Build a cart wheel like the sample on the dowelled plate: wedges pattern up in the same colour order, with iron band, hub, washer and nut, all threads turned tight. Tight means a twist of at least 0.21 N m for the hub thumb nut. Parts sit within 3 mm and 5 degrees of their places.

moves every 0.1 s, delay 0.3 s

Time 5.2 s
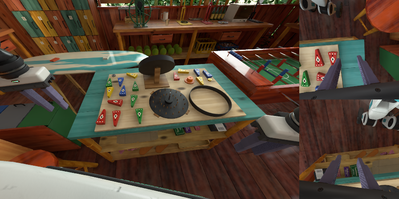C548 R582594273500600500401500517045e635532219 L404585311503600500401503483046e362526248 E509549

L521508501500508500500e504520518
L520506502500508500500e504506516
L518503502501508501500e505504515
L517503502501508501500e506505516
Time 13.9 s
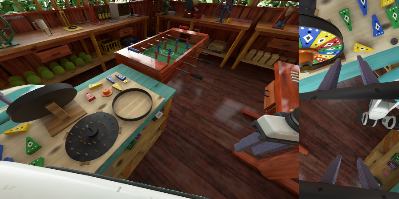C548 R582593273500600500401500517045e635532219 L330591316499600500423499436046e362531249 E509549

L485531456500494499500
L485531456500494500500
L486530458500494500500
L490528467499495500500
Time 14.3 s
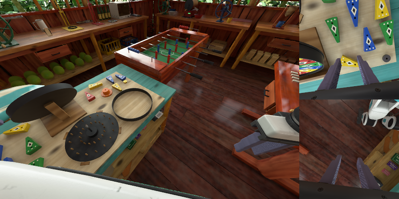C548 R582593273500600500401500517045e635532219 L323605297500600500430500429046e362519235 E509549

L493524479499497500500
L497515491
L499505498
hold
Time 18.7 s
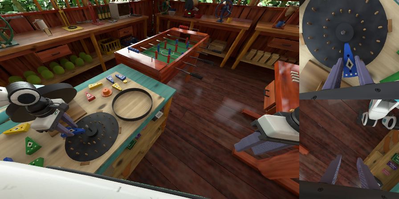C548 R582593273500600500401500517045e635532219 L401621303500600500510500401033e363521248 E509549

hold
L501503501
L501506501
L501509501
L500511500
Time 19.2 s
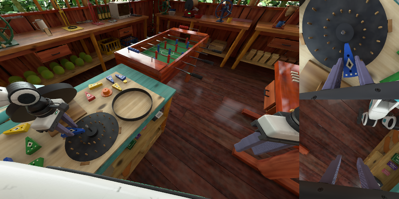C548 R582593273500600500401500517045e635532219 L401621303500600500510500401033e363521248 E509549

L500512500
L500512500501500500512
L500508500
L500502500500500500500
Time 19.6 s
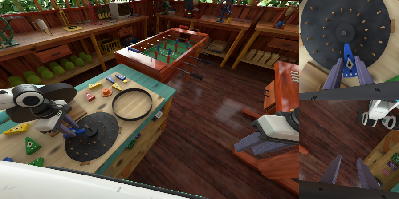C548 R582593273500600500401500517045e635532219 L401625304500600500510500401033e363524249 E509549

hold
hold
hold
hold
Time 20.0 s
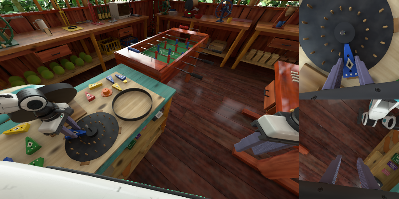C548 R582593273500600500401500517045e634532219 L401628304500600500510500401033e363526249 E509549

hold
L500498500
L500487500
L500473500
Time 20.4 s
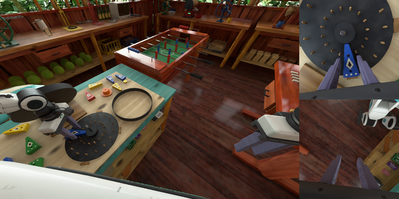C548 R582593273500600500401500517045e635532219 L401628304500600500510500401045e363526249 E509549

L499459500
L496452498500501500500
L484457492500504500500
L469469485499507500500
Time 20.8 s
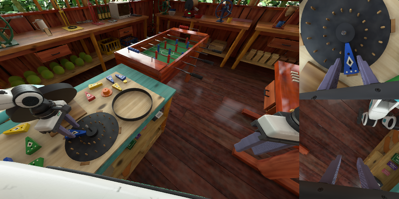C548 R582593273500600500401500517045e635532219 L401623304500600500510500401045e363522248 E509549

L458484481499509499500
L452495479500510499500
L450500478500511500500
L450500477500511501500
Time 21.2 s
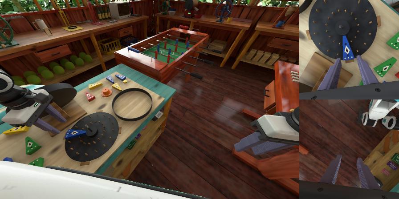C548 R582593273500600500401500517045e634532219 L394605300499600500504500400045e367504238 E509549

L450500477499511501500
L450500478499512501500
L450500478500512500500
L450500477500511500500
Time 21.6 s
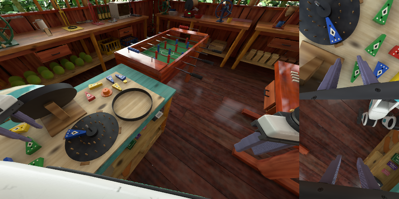C548 R582593273500600500401500517045e635532219 L373603291500600501489501401045e370497226 E509549

L450500477499511501500
L450500478499512501500
L450500478500512501500
L451500478500511501500
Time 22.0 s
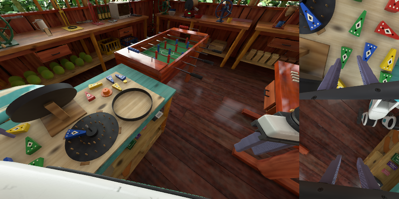C548 R582593273500600500401500517045e635532219 L351603281501600501472501404045e371499218 E509549

L451500477499511501500
L450501478499511501500
L451505479500511501500
L455511480500510501500
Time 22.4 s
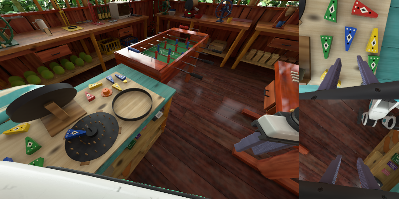C548 R582593273500600500401500517045e635532219 L329603271501600501457501410045e369505216 E509549

L468526486500507501500
L482538493500504501500
L492536498
L498527499499501501500
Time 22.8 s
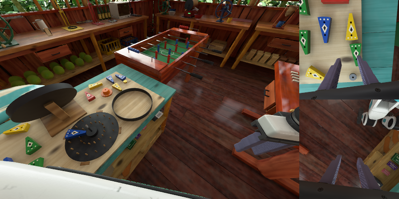C548 R582593273500600500401500517045e635532219 L308606262501600500443501418045e365514219 E509549

L500515500
hold
hold
hold
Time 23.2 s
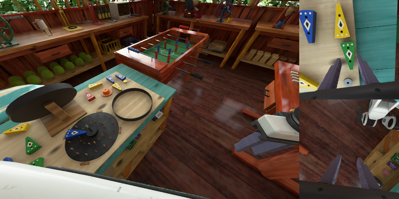C548 R582593273500600500401500517045e635532219 L303620260501600500439500420045e362523225 E509549

L500509499
L499518499
L499520500
L499516500
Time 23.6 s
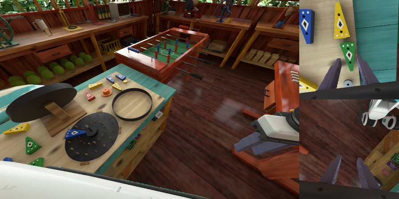C548 R582593273500600500401500517045e634532219 L303622260500600500439500420045e362523225 E509549

L500509500
hold
L500500500
L500500500500500500460
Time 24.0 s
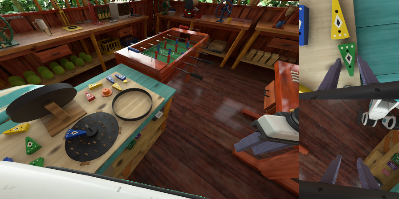C548 R582593273500600500401500517045e635532219 L303629260500600500439500421045e361527228 E509549

L500500500500500500460
L500500500500500500460
L500500500500500500465
L500498500
L500488500
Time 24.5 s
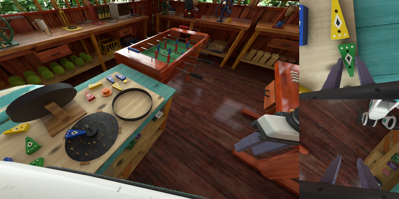C548 R582593273500600500401500517045e635532219 L303630260500600500439500421034e361527228 E509549

L502477500
L509472502500505500500
L517474506500510500500
L525483510500514500500
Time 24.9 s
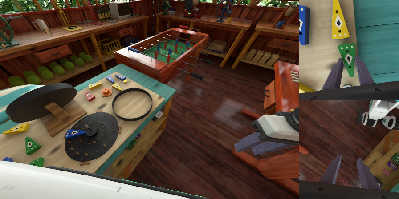C548 R582593273500600500401500517045e635532219 L303626260500600500439500420034e361526227 E509549

L530494511500517499500
L532500512501518499500
L533500512501518499500
L533500512500519500500
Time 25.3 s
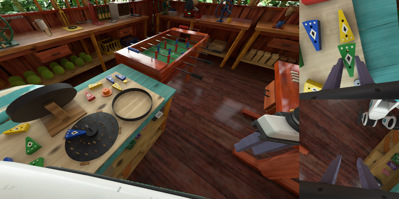C548 R582593273500600500401500517045e634532219 L311617263499600500427499432034e364518220 E509549

L533500512500519500500
L532500512500518499500
L532500512500518499500
L533500512500519499500
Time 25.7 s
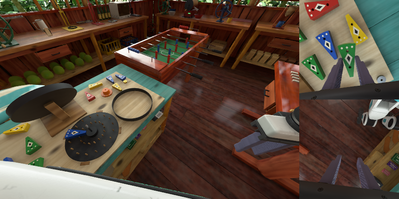C548 R582593273500600500401500517045e634532219 L326617268499600500411499455034e366514216 E509549

L533500512500519500500
L532500511500518500500
L532500512500518499500
L533500512500518499500
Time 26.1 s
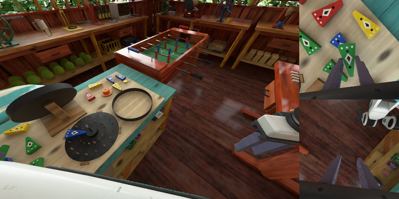C548 R582593273500600500401500517045e635532219 L340617273500600500402500482034e367511214 E509549

L533500512500518499500
L533500512500519499500
L532500512500519500500
L532500512500518500500
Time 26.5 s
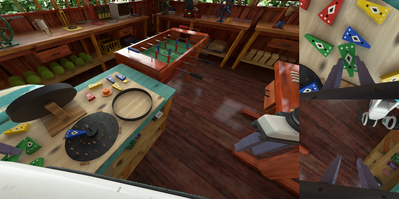C548 R582593273500600500401500517045e635532219 L354617278500600500401500510034e367510215 E509549

L533500512500518499500
L532500512500518499500
L532500512500519500500
L532500512500519500500
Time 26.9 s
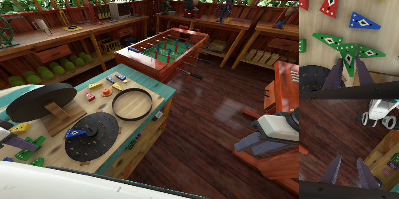C548 R582593273500600500401500517045e635532219 L369617284500600500407500538034e366511219 E509549

L533500512500518500500
L533500512500518499500
L532500512500518499500
L532500512500518500500
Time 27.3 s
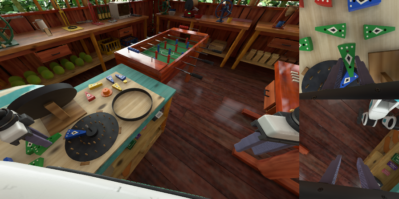C548 R582593273500600500401500517045e634532219 L383617289500600500422500562034e364514224 E509549

L531502511501518500500
L525509509501514500500
L517514506500509499500
L509510503500505499500
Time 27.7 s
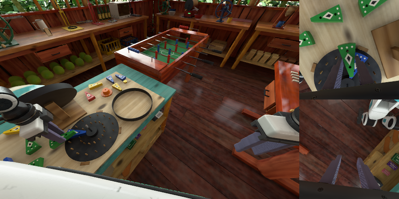C548 R582593273500600500401500517045e635532219 L397617294500600500442500582034e362520233 E509549

hold
hold
hold
L500503499
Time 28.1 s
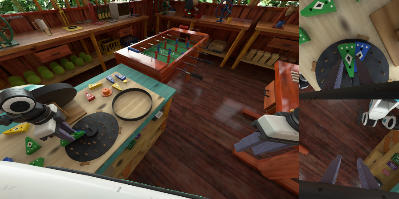C548 R582593273500600500401500517045e635532219 L404621296501600500453500588034e361526240 E509549

L500506499500500501500
L499507500
L500508500
L500510500
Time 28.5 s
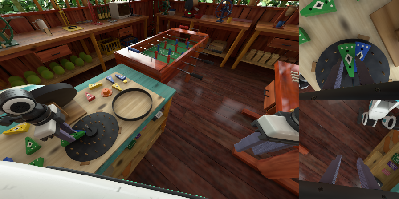C548 R582593273500600500401500517045e635532219 L404622296501600500453500588034e361526240 E509549

L500510500500500500511
L500506500
hold
hold
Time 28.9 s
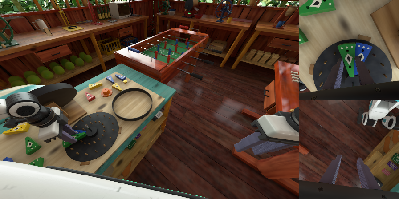C548 R582593273500600500401500517045e635532219 L404626296500600500453499588034e361527242 E509549

L500498500
L498488499
L494478497
L480479489500501500500
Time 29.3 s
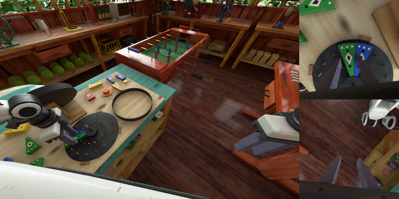C548 R582593273500600500401500517045e635532219 L404627296500600500453500588045e361528243 E509549

L465486481499503500500e503474464
L456494476499503500500
L454499476500503499500
L453500475500503500500
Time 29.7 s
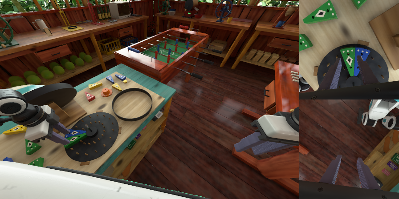C548 R582593273500600500401500517045e634532219 L397619293500600500454500589045e362522236 E509549

L453499475500503500500
L453500476500503500500
L453500478500503501500e507495481
L451501484500503501500
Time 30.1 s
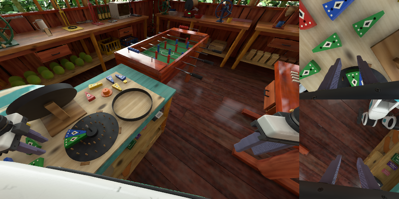C548 R582593273500600500401500517045e634532219 L377619282500600500458500591045e365511221 E509549

L450501494500503500500
L452502510
L455503523
L459503533499501501500
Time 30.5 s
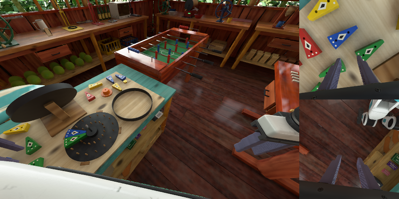C548 R582593273500600500401500517045e634532219 L355619274500600500462500592045e368508213 E509549

L463503537
L464503539
L463503539
L463503539
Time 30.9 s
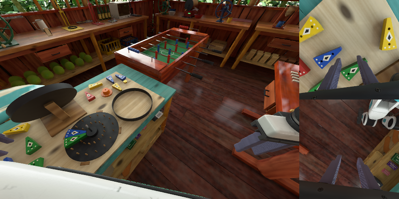C548 R582593273500600500401500517045e635532219 L337620285501600500464501593045e364516222 E509549

L465503537
L473502529
L482502520
L490501511
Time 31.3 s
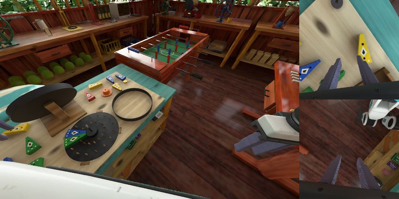C548 R582593273500600500401500517045e635532219 L321621301501600499464501593045e361529241 E509549

hold
hold
hold
hold
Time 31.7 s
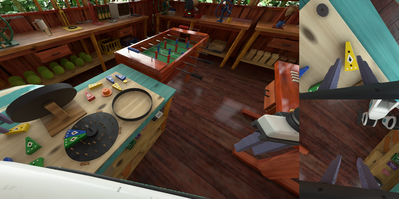C548 R582593273500600500401500517045e635532219 L314622309501600499464501593045e364538255 E509549

hold
L499509500
L499517500
L500520501
L500517500
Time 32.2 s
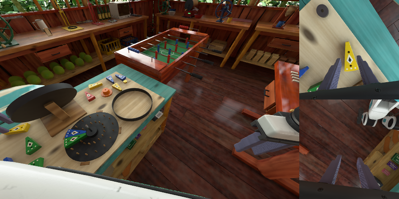C548 R582593273500600500401500517045e635532219 L314622309500600499464501593045e363538255 E509549

L500510500
hold
hold
L500499500501500500460
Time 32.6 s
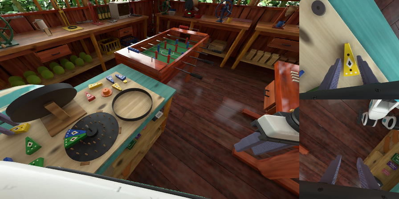C548 R582593273500600500401500517045e635532219 L314629309500600499464501593045e365541257 E509549

L500500500501500500460
L500500499500500500460
hold
L500500500500500500490
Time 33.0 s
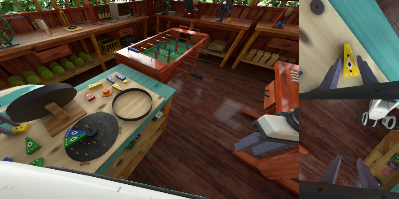C548 R582593273500600500401500517045e635532219 L314630309500600500464500593045e365542257 E509549

L500500500500500500490
L500498500500500500490
L500489500
L500478499
L500471492
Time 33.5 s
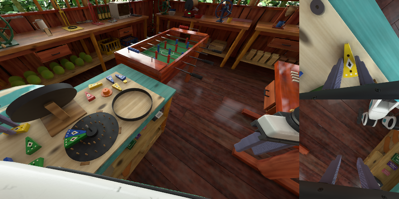C548 R582593273500600500401500517045e635532219 L314630309500600500464500593034e364542257 E509549

L500472482
L500482466
L502493454500501500500e495472457
L513496452500502499500e499472453
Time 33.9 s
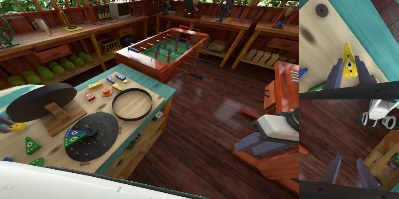C548 R582593273500600500401500517045e635532219 L314622307500600500464500593033e363537253 E509549

L526494459500504499500
L539490476499506499500
L548488493499507499500
L551487504499508499500
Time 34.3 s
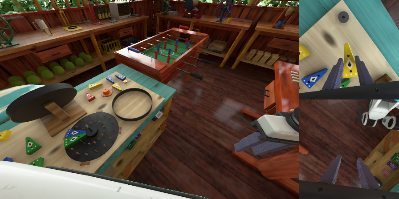C548 R582593273500600500401500517045e635532219 L316617290499600501465499594033e361525234 E509549

L551486507499508499500
L551486508500508499500
L552487509500508499500
L551487509500508499500
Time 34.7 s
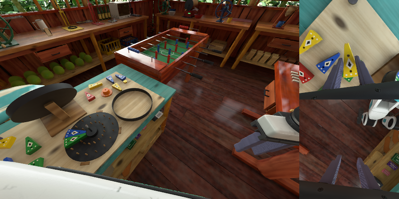C548 R582593273500600500401500517045e634532219 L335612284499600500475500597033e364515221 E509549

L551486508500508499500
L551486508500507499500
L551487508500507500500
L551488508500508500500
